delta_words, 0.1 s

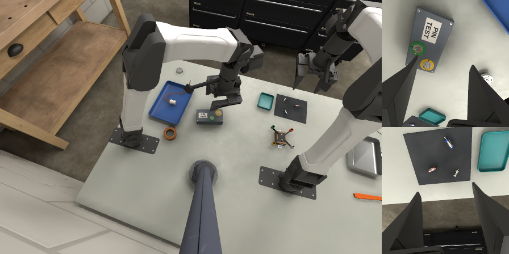R 435 503 395, 2 100 1, -97 2 23, 75. L 73 539 365, -1 100 1, -15 -1 99, 75. Camera 623, 0 91 42, 100 0 0

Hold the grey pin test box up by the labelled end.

L right 19 down 4 near 16 cw 6
